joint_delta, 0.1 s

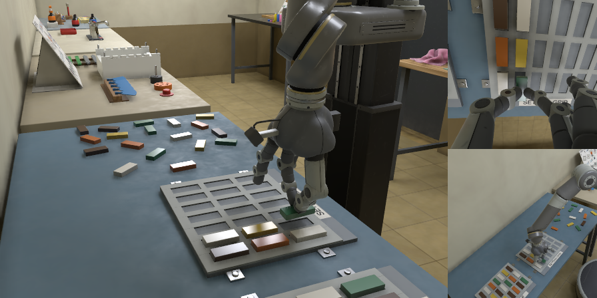R joints -44 58 4 84 -19 51 135, 469 433 62, -5 -8 -100, -12 -99 9, 1, tips 0 -12 175, 30 95 176, 0 12 178, -30 95 177. Torso joints 915. Base. Camera 900 965 419, -44 -82 -37, -88 47 0

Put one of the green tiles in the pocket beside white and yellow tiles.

R499503499500502492506499t500506498i500500500m500489495r500500500 B500500500
